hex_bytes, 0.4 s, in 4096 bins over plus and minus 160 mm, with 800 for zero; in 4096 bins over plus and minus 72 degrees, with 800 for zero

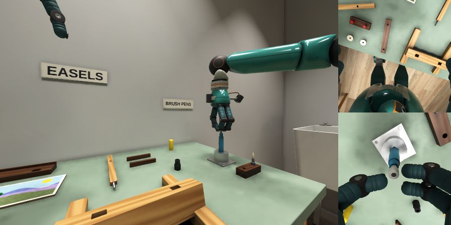R 181 69 441, 0 100 1, 4 1 -100, 15, tips 0 -17 129, 12 16 131, -12 15 130. L -239 -144 157, 0 100 0, 69 0 73, 126, tips 0 75 145, 12 -74 147, -12 -74 147. Base. Camera 182, 0 1 100, 100 0 0

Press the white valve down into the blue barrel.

821840757800800800E29800800800800800800800800800800800800800800800000800800800800800800800800800800800800
